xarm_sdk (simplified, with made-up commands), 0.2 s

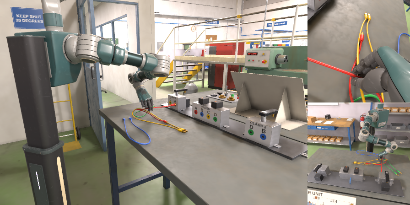R 467 -281 51, 20 -11 -97, -71 -70 -7, 0, tips 17 40 126, 25 52 126, 7 48 127, -10 40 66, -21 39 59. Base. Camera -663 -704 415, 91 32 -26, 33 -95 -2
arm.set_servo_cartesian([466.8, -280.7, 51.4, -176.1, -12.5, -45.9])
arm.set_gripper_position(0)
arm.move_thumb(16.5, 39.9, 125.5)
arm.move_index(24.9, 52.2, 126.1)
arm.move_middle(6.8, 48.3, 126.6)
arm.move_ring(-9.8, 39.9, 65.8)
arm.move_little(-21.4, 38.7, 59.3)
base.move(0.0, 0.0, 0.0)

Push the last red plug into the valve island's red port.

arm.set_servo_cartesian([444.6, -262.8, 60.6, -176.6, -12.3, -46.3])
arm.move_thumb(15.0, 46.3, 124.2)
arm.move_index(22.9, 48.3, 125.1)
arm.move_middle(5.8, 45.3, 124.6)
arm.move_ring(-9.9, 39.9, 65.8)
arm.move_little(-20.6, 38.9, 58.5)
base.move(-0.1, 0.0, 0.0)
